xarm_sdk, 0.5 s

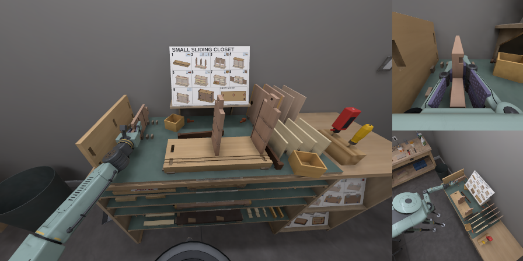R 836 282 97, 100 0 -6, 0 -100 0, 14. Base. Camera 243 -5 507, 80 -4 -60, -6 -100 0
arm.set_servo_cartesian([836.5, 281.6, 97.0, -177.8, -86.6, -2.4])
arm.set_gripper_position(96)
base.move(0.0, 0.0, 0.0)

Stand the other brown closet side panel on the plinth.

arm.set_servo_cartesian([798.6, 224.1, 151.2, -221.4, -77.4, 47.2])
arm.set_gripper_position(0)
base.move(-0.2, 0.1, 0.0)
